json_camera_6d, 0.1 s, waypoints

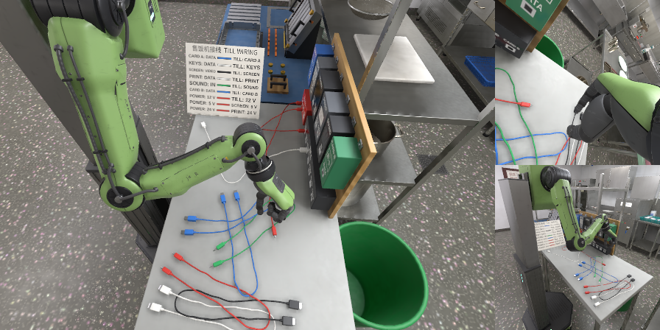R 56 127 650, -25 74 62, 92 38 -8, 16, tips 15 25 124, 15 68 125, 7 44 74, -10 41 66. Base. Camera 1628, 2 -61 -79
{"arm": {"position": [0.056, 0.127, 0.650], "rotation": [0.291, -0.553, 0.781, 0.922, 0.379, -0.076], "gripper": 0.016, "thumb": [0.015, 0.025, 0.124], "index": [0.015, 0.068, 0.125], "middle": [0.007, 0.044, 0.074], "ring": [-0.010, 0.041, 0.066]}, "base": [0.000, 0.000, 0.000]}

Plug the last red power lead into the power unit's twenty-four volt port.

{"arm": {"position": [0.049, 0.125, 0.648], "rotation": [0.293, -0.553, 0.780, 0.924, 0.374, -0.082], "gripper": 0.015, "thumb": [0.015, 0.025, 0.124], "index": [0.015, 0.068, 0.125], "middle": [0.007, 0.044, 0.074], "ring": [-0.010, 0.041, 0.066]}, "base": [-0.001, 0.000, -0.001]}
